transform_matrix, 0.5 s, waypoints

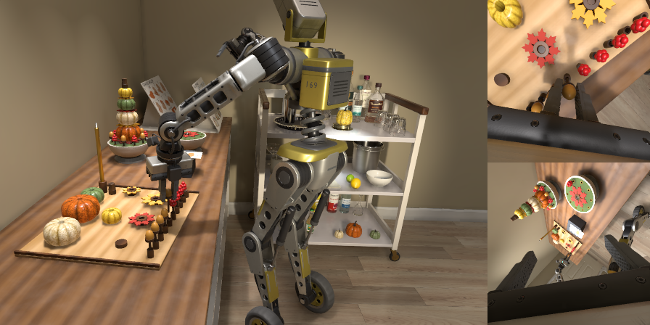R 557 -97 395, -12 75 -65, -26 -65 -71, 110. L 13 611 100, 19 -4 -98, -22 -97 0, 21. Base. Camera -742 1089 520, 66 -67 -34, -71 -71 4
right matrix: 0.957 -0.263 -0.121 0.557 -0.085 -0.654 0.751 -0.097 -0.277 -0.709 -0.649 0.395; gripper: 0.110
left matrix: 0.956 -0.224 0.188 0.013 -0.220 -0.975 -0.043 0.611 0.193 0.000 -0.981 0.100; gripper: 0.021
base: 0.000 0.000 0.000

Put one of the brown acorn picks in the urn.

right matrix: 0.957 -0.263 -0.121 0.557 -0.084 -0.654 0.752 -0.097 -0.277 -0.709 -0.648 0.395
left matrix: 0.945 -0.272 0.181 0.103 -0.266 -0.962 -0.056 0.580 0.189 0.005 -0.982 0.160; gripper: 0.018
